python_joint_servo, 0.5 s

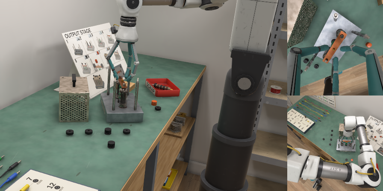R joints 48 59 -61 103 -112 86 6, 448 -272 147, 0 0 -100, -84 -55 0, 35, tips 0 -27 199, 18 13 198, -18 13 198. Torso joints 541. Base. Camera 8 906 560, 27 -89 -36, -94 -32 9
arm.servo_j([0.838, 1.037, -1.066, 1.802, -1.948, 1.509, 0.105])
arm.gripper.move(0.035)
arm.move_thumb(0.000, -0.027, 0.199)
arm.move_index(0.018, 0.013, 0.198)
arm.move_middle(-0.018, 0.013, 0.198)
torso.move(0.541)
base.move(0.000, 0.000, 0.000)

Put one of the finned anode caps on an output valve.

arm.servo_j([0.940, 0.908, -1.070, 1.909, -1.936, 1.678, 0.179])
arm.move_thumb(0.000, -0.024, 0.199)
arm.move_index(0.021, 0.012, 0.199)
arm.move_middle(-0.022, 0.012, 0.200)
